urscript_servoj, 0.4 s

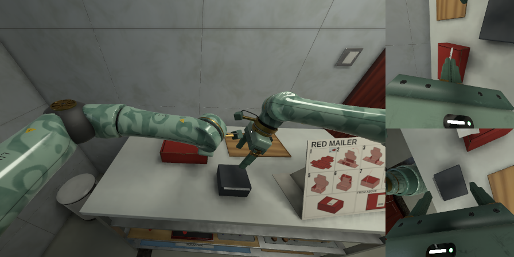R joints 104 48 -98 103 128 -84 -3, 489 -172 993, -1 31 -95, 98 -16 -6, 92. L joints 101 8 -98 101 77 -94 26, 537 -53 1015, 66 -12 -74, -72 16 -67, 0. Torso joints 316. Base. Head 1 38. Camera 161 2 1365, 79 2 -61, 2 -100 0
servoj([1.8103, 0.8333, -1.7173, 1.7944, 2.2416, -1.4700, -0.0598]) # right
rq_move(42) # right
servoj([1.7600, 0.1479, -1.7039, 1.7652, 1.3466, -1.6467, 0.4566]) # left
rq_move(254) # left
set_torso([0.316])
set_base([0.000, 0.000, 0.0000])
set_head([0.0204, 0.6547])

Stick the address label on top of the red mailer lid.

rq_move(255) # left
set_base([0.029, 0.007, 0.0014])
